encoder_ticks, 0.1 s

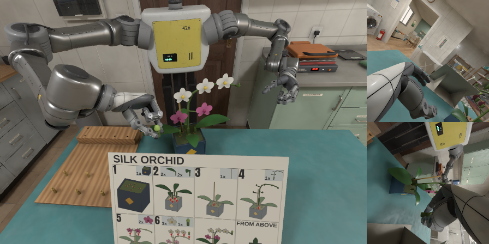R joints 85 60 -91 84 -24 61 38, 636 -97 252, 38 53 -76, -81 59 1, 1, tips 16 37 134, 17 61 136, 7 49 68, -11 47 60. L joints -44 71 12 141 55 -1 86, 423 352 200, 34 -90 -26, -93 -36 0, 61, tips 12 -12 134, 25 -90 135, 6 -89 135, -11 -44 71. Torso joints 774. Base. Camera 1025 -40 593, -78 4 -63, 8 100 -5
3018,2736,1017,2999,1774,2744,2479,1,16,37,134,17,61,136,7,49,68,-11,47,60,1546,2856,2189,3647,2673,2036,3027,61,12,-12,134,25,-90,135,6,-89,135,-11,-44,71,774,0,0,2048

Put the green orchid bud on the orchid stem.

3058,2678,1027,2972,1782,2780,2501,0,17,50,130,20,48,131,7,48,68,-11,46,61,1545,2856,2189,3647,2674,2037,3027,61,13,-12,134,25,-90,135,6,-89,135,-11,-44,71,774,0,0,2048
